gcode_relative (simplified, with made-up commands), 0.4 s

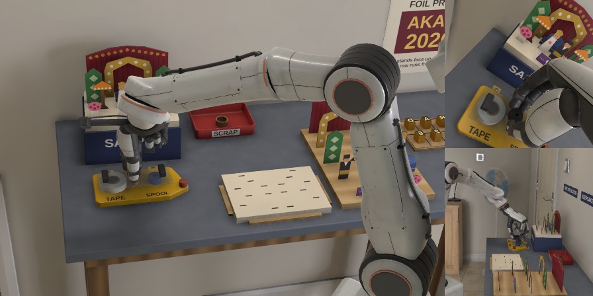R 667 -29 56, 1 0 -100, 65 -76 1, 20, tips 22 46 176, 34 87 177, 9 89 178, -14 57 86, -30 57 78. Camera -136 987 1025, 41 -71 -58, -85 -52 4

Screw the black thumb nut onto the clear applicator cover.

G91 G1 X1.9 Y-0.2 Z-0.1 A0.2 B-0.3 C-23.2 S4.4
M100 (thumb) 1.1 0.3 -0.5
M100 (ring) -0.4 1.6 -4.2
M100 (little) -1.4 1.9 -4.4
